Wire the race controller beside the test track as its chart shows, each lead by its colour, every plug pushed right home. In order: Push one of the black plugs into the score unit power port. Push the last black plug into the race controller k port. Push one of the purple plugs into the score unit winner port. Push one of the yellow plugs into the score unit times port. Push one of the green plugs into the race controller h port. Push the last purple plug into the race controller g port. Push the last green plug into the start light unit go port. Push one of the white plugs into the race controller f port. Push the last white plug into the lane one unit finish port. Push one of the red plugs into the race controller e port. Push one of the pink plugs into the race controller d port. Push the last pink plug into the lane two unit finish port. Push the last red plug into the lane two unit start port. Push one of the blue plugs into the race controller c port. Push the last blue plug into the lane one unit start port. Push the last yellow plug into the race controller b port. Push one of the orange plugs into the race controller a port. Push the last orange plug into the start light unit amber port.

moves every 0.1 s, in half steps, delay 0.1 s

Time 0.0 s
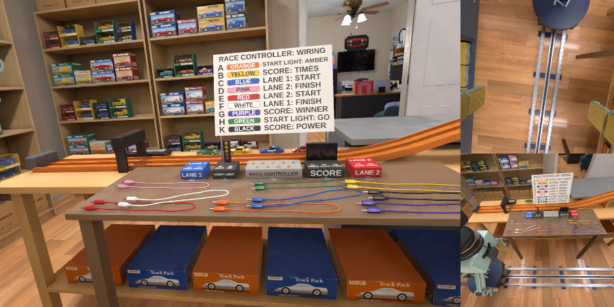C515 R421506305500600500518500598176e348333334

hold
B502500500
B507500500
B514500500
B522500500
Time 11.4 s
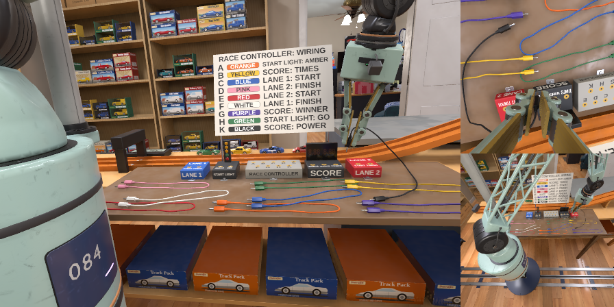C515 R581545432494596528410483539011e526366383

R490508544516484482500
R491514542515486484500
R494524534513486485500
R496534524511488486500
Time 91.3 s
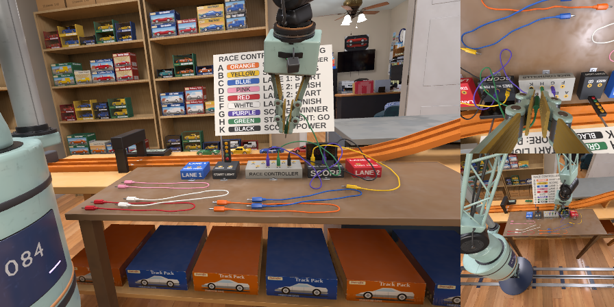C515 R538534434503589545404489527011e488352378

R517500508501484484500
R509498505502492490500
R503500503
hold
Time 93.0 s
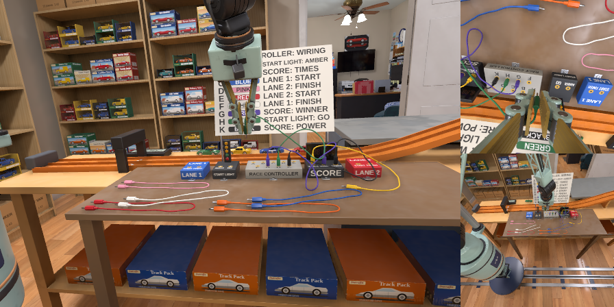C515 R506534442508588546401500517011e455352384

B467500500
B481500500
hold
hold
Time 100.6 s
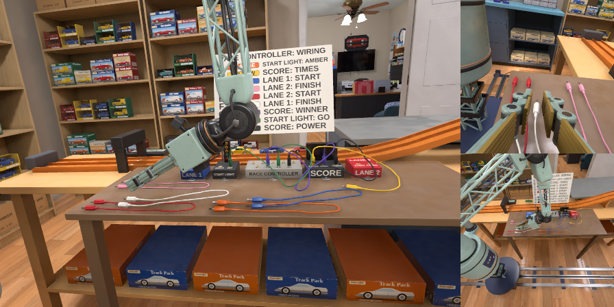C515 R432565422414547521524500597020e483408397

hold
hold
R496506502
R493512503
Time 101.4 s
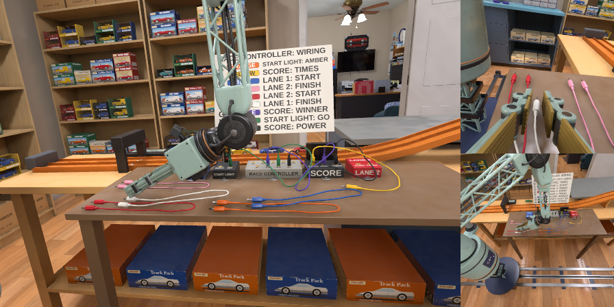C515 R430570423414547521524500597020e485413399

R496514502
R498510501501500497480
hold
R500502500
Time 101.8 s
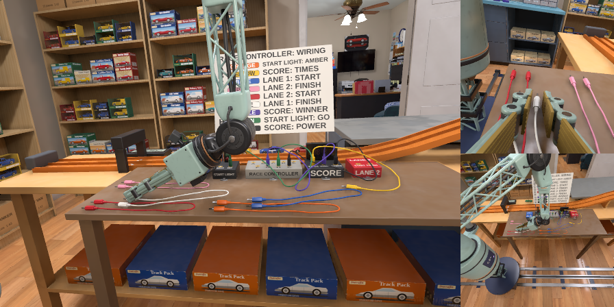C515 R429573424414547521524500597018e486417400

hold
hold
hold
hold
R500496500498500496500
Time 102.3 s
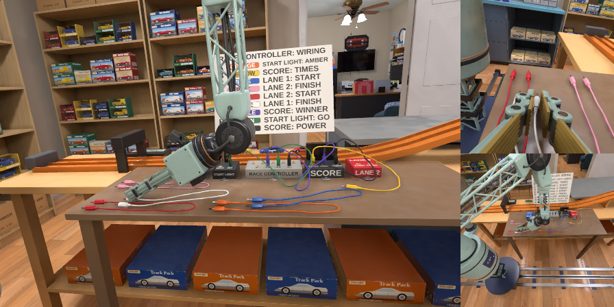C515 R429573424414547521524500597011e486416400

R498486501498500492500
R499466503496500482500
R502448504495500474500
R507438506492498468500
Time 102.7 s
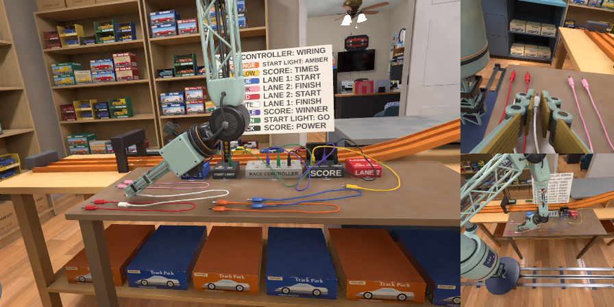C515 R429568424419555521525499597011e482409400

R515436509492496468500
R518434511491496471500
R526436512491498471500
R534438517492498468500
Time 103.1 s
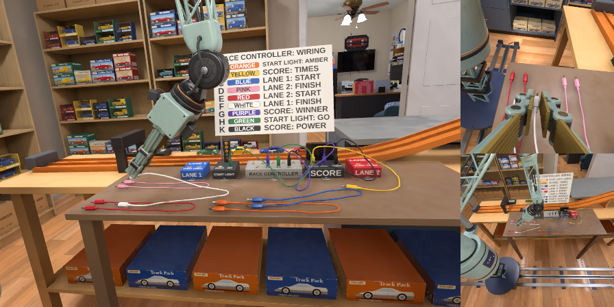C515 R432554426434574517523499597011e464380401

R542440520492498464500
R555444523491498460500
R572448528489498452500
R588458534487496449500
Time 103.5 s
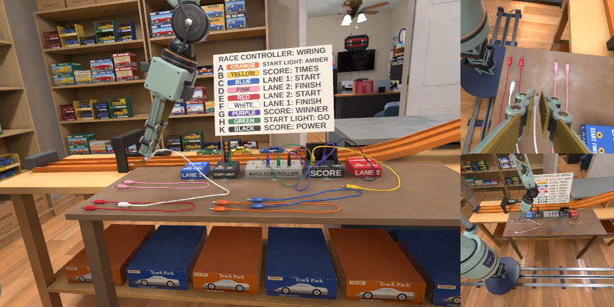C515 R442542431458590511522498598011e442358401

R594468536487498447500
R596480535488498450500
R590486533491498456500
R588492532493498461500
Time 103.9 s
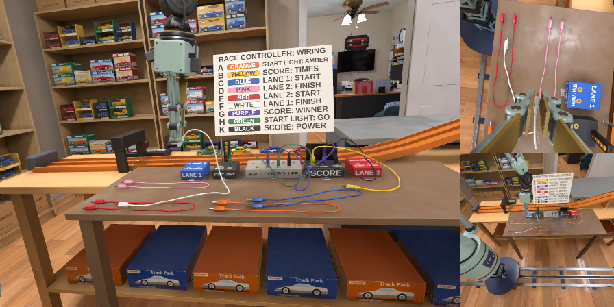C515 R462535438491600503519499598011e425347404

R585496531493498466500
R584498530494500468500
R584498530495500469500
R584498530494498472500
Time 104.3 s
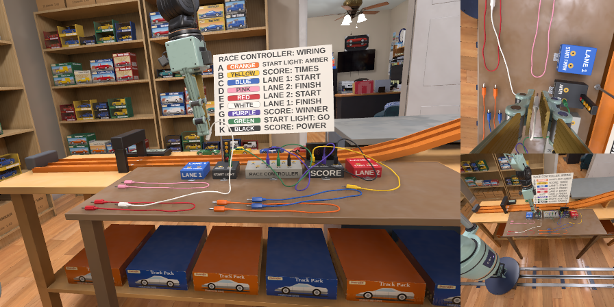C515 R480534445513599499519499598011e422348409

R590500533494498472500
R596502537493500470500
R596508542495500469500
R593526545496498471500
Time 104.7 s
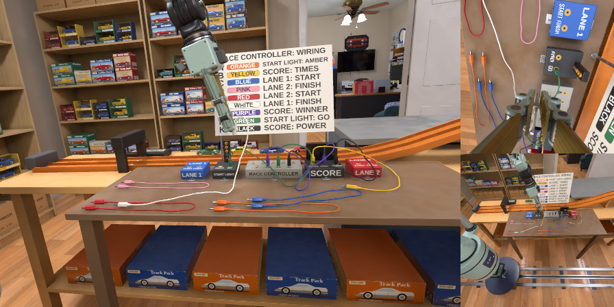C515 R499534453531595495518500598011e424353416

R579544538495498474500
R551556525497498479500
R523552511497498484500
R507538501
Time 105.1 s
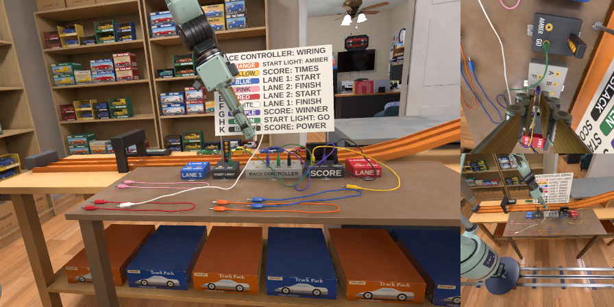C515 R512543460543590492517500599011e431364427

R502522499500500496500
R501510497
hold
hold
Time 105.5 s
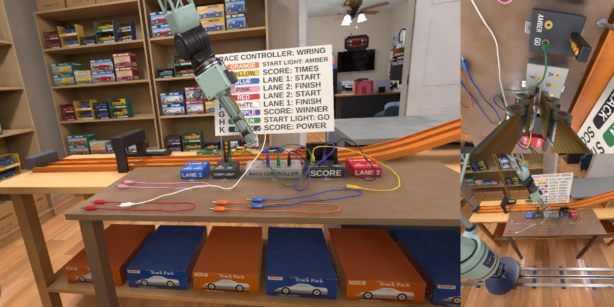C515 R513547461547588493517499599011e433368430

hold
hold
R502510504497500499500
R503520507
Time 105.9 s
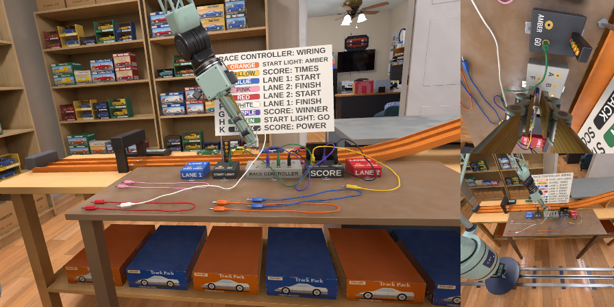C515 R513547461546588492517500599011e433368430

R503538507497500499500
R501548502
R501548502
R499538498
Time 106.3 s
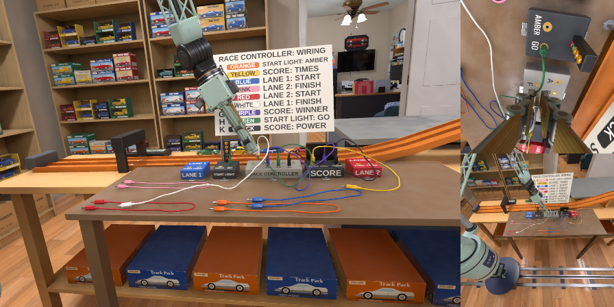C515 R514556462547588491517502599011e436374435

R496520495
R494510492500500500500
R495504494
R499506498
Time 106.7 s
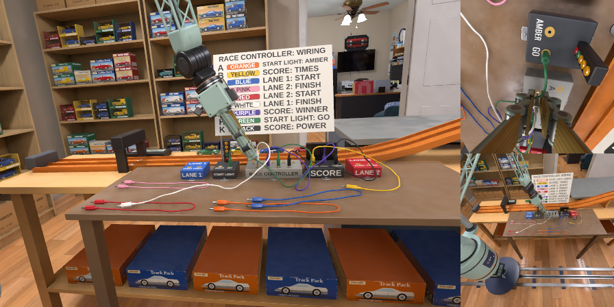C515 R513560461547588491517501599011e438377437

R500508500
R500512500
R500516500
R499516498
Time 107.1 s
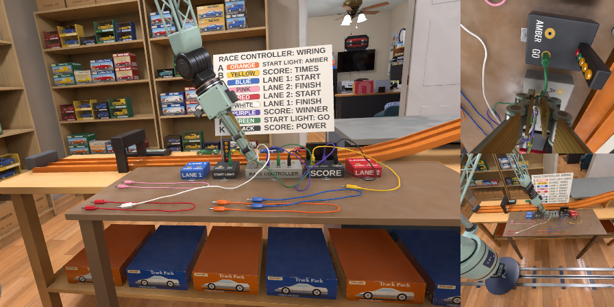C515 R513562461547588491517501599011e439378437

R499516498
R499520498
R501522497
R501520497
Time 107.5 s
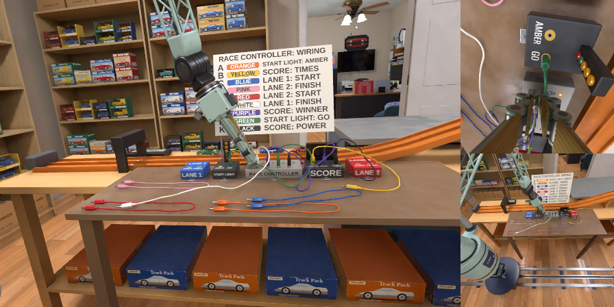C515 R513564461548587491517501599011e440380438

hold
R499516498
hold
hold
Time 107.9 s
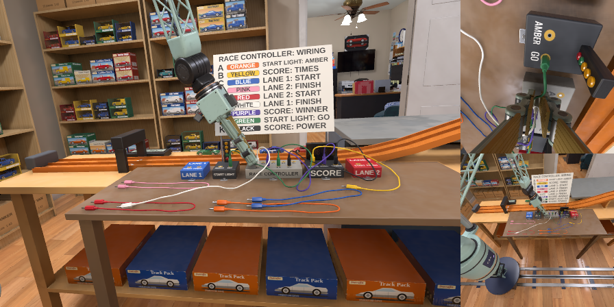C515 R513564461548587491517501599011e440381439

R498508496
R498502496500500504510
R498500496500500504509
hold
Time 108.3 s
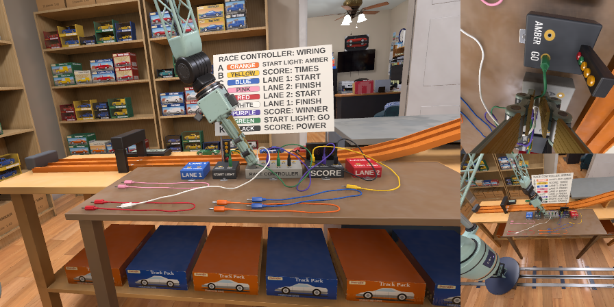C515 R513564461547588491516501599012e440381439

R500500500500500500500
R501498502
R500494500
R497484499501500502500
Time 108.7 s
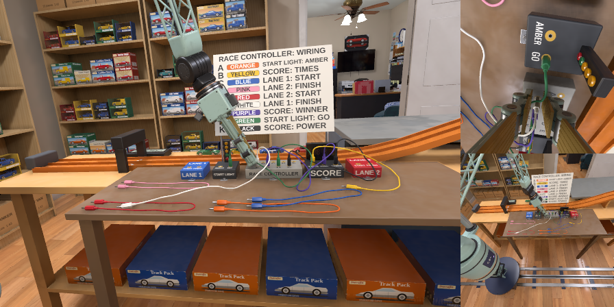C515 R513564461547588491516502599020e440380438

R494466501500500504500
R490444502499498507500
R482422499500498509500
R474410492500498513500
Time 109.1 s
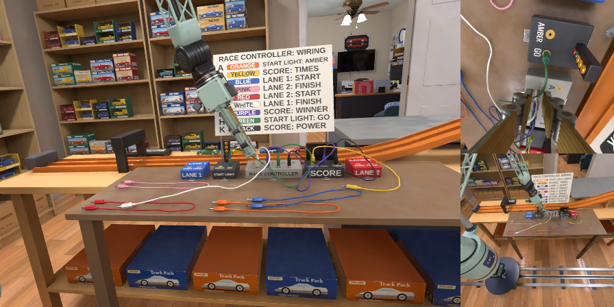C515 R511555461544589491515502599020e437374435

R460410476499498516500
R446424463499498518500
R428448449499496522500
R416472442499496527500
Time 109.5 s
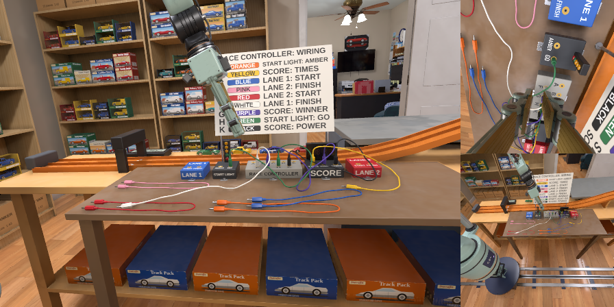C515 R501537455535593492513504599020e427358423

R410490442499496531500
R407498446498496534500
R410502449495494537500
R409504451495492542500
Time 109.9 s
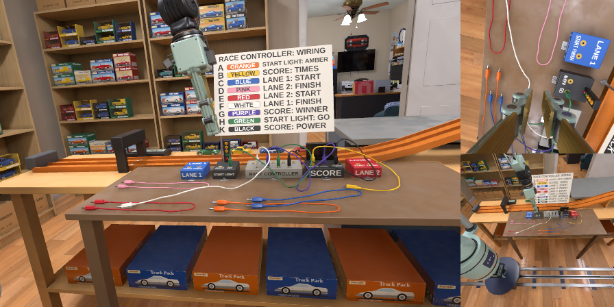C515 R482534443516598493508506599020e422350413

R410506453498492547500
R410510453497492552500
R410514453497492556500
R409518456497490556500
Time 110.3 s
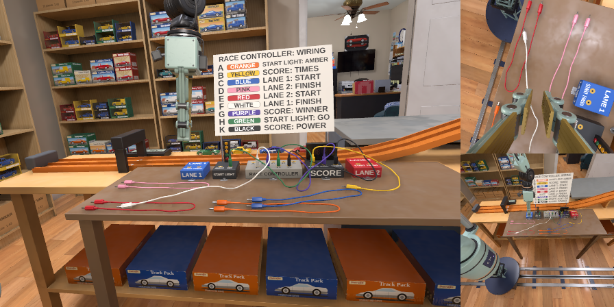C515 R463535433486599490498510600020e425349408

R413524454498490558500
R414532456498490558500
R423544458497492556500
R430552462497492552500
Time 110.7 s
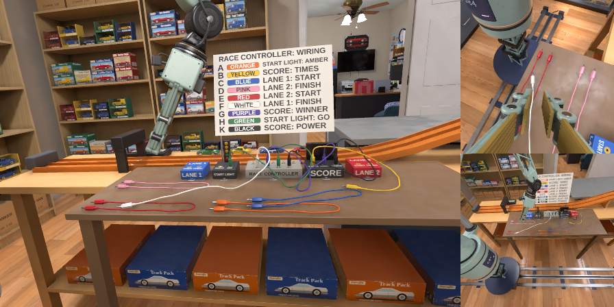C515 R445541423451586486487508599020e440360408

R446560470498492547500
R463562477498492543500
R472564482498492538500
R481564487498494534500
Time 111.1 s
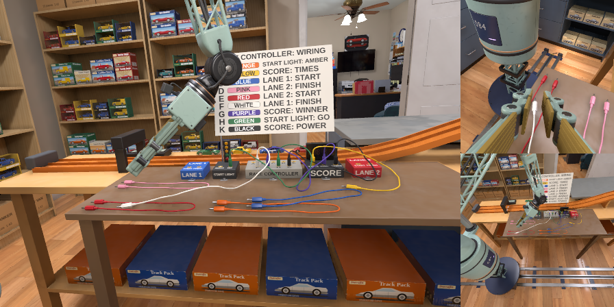C515 R435553417426565481479504598020e460383414

R490560493499494531500
R497544497500496524500
R499528498500498513500
R499512498500498504500
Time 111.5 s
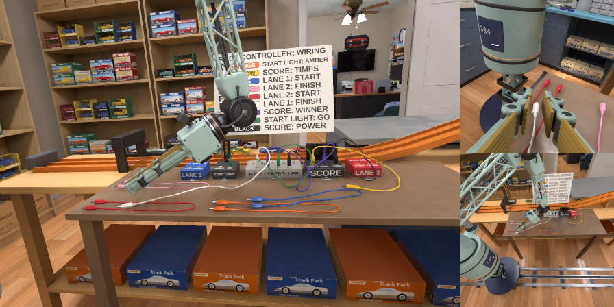C515 R433565416415548478475500597020e474409419

hold
hold
hold
R496506500
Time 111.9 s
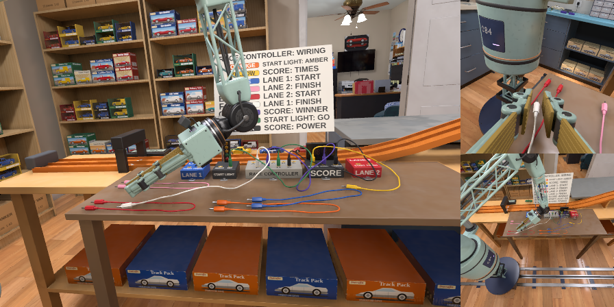C515 R433566416415547477474500597020e476413420

R493512499
R488520499500502500500
R487526500
R488526499
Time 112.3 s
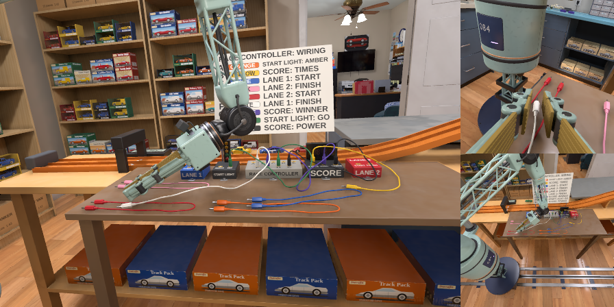C515 R431569415415547477475500597020e476414420

R493522499
R496516500
R498510501
R500504500
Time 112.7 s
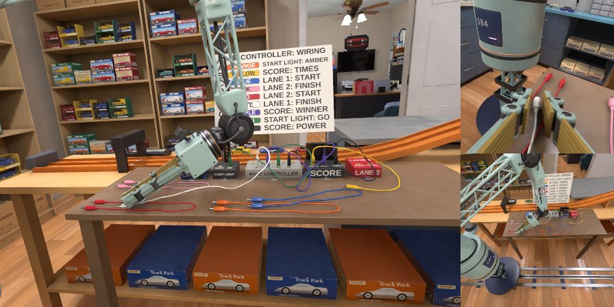C515 R429573415414547478475500597020e478419421

hold
R500502500499500498480
hold
hold
R500502500502500499500
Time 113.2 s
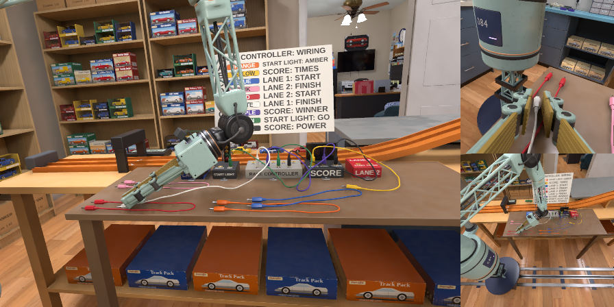C515 R429573415415547477475501597014e477419422

hold
hold
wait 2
R499496503498498496500
R499486503495496494500
